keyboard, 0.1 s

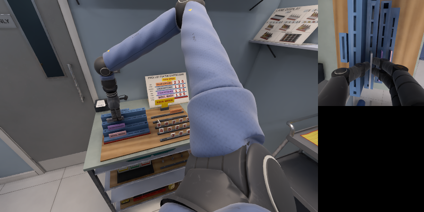R -277 513 641, -4 99 12, 30 12 -95, 1, tips 0 -13 176, 15 11 178, -15 11 178. Base. Head -51 33. Camera 1516, 0 55 83, 100 0 0

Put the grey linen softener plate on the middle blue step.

> z5 thumb 0 -2 0 index 0 2 0 middle 0 2 0
